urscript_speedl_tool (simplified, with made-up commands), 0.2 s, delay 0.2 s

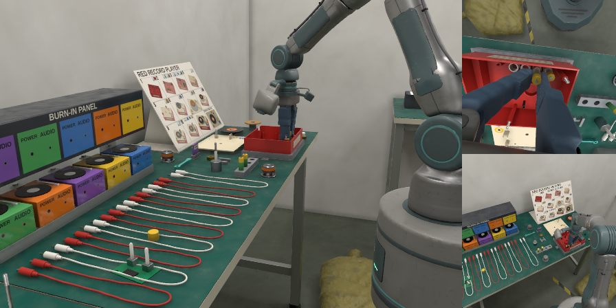R 171 324 1272, 0 100 -2, -50 -2 -87, 13. Base. Camera 382, 0 29 96, 100 1 0

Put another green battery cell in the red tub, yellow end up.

speedl(in_tool([0.001, 0.001, 0.006, 0.00, 0.00, 0.00]), a=5)
rq_move(255)
set_base([0.000, 0.000, 0.00])
